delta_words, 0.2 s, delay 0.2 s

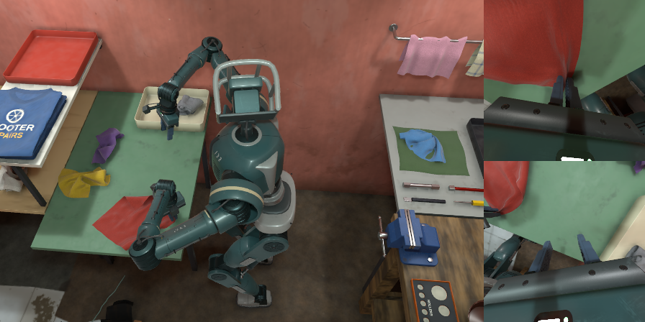R -325 1264 1135, -18 98 -9, -52 -1 85, 50. L -297 1460 849, -1 100 0, 83 1 56, 7. Base. Camera 2274, -1 79 61, 100 1 0

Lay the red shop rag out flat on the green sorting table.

R right 0 L right 6 down 2 away 4 tipaway 0 open 14 B500500500
